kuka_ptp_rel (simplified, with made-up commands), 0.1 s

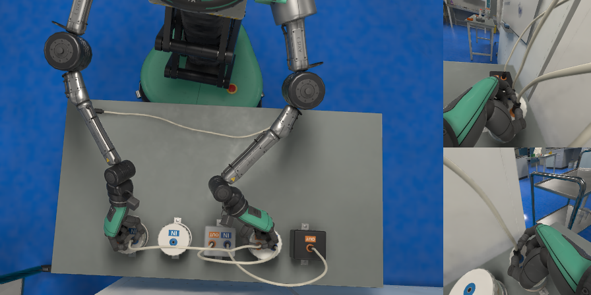R joints 78 15 -87 53 32 -38 119, 754 -34 126, 43 57 -70, 79 -61 -2, 4, tips 20 33 106, 19 60 108, 7 45 62, -10 43 56, -22 42 51. L joints 74 27 -82 62 13 -86 161, 706 307 129, 75 18 -64, 19 -98 -4, 5, tips 19 -33 106, 18 -59 108, 6 -46 63, -10 -44 56, -22 -42 51. Torso joints 282. Base. Camera 657 169 1474, -15 -1 -99, -19 98 2

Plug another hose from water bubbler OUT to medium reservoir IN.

R: PTP_REL {A1 0.53, A2 0.31, A3 -0.59, A4 0.56, A5 0.14, A6 -0.08, A7 0.55}
R: GRIP(8.0)
R: SET_thumb({thumb_x 0.0, thumb_y -0.9, thumb_z 0.6})
L: PTP_REL {A1 0.34, A2 0.08, A3 0.54, A4 0.07, A5 0.90, A6 -0.29, A7 -1.09}
L: GRIP(8.7)
L: SET_thumb({thumb_x 0.0, thumb_y 1.1, thumb_z 0.5})
L: SET_index({index_x -0.5, index_y -1.2, index_z 0.0})
